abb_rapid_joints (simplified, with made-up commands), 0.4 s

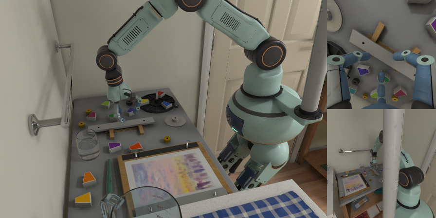R joints 6 43 81 0 60 -6, 516 -61 881, -20 1 -98, 98 0 -20, 56, tips 0 -36 138, 31 19 137, -31 18 137. Torso joints 275. Base. Camera 598 806 1425, -23 -83 -51, -96 26 0
MoveAbsJ [6.1,42.6,81.4,-0.1,59.6,-6.2], v10, fine, tool0;
g_MoveTo 55.8;
Set_thumb [0.0,-35.8,137.5];
Set_index [30.8,18.6,137.5];
Set_middle [-31.1,18.0,137.3];
Set_torso [275.4];
Set_base [0.0,0.0,0.0];

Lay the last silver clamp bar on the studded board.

MoveAbsJ [6.0,44.5,81.6,-0.1,57.6,-6.2], v50, fine, tool0;
g_MoveTo 56.2;
Set_thumb [0.0,-36.4,137.8];
Set_index [30.8,18.5,137.4];
Set_middle [-31.1,17.8,137.4];
Set_base [0.1,0.0,0.0];
